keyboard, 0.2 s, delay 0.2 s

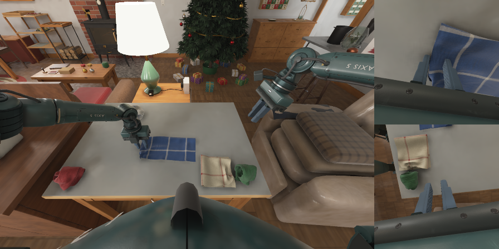R 247 339 380, -34 94 -3, -9 0 100, 18. L -218 547 399, 5 100 0, 100 -5 1, 27. Base. Head 0 45. Camera 1320, 0 71 71, 100 0 0

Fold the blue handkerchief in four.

L> s1 x7
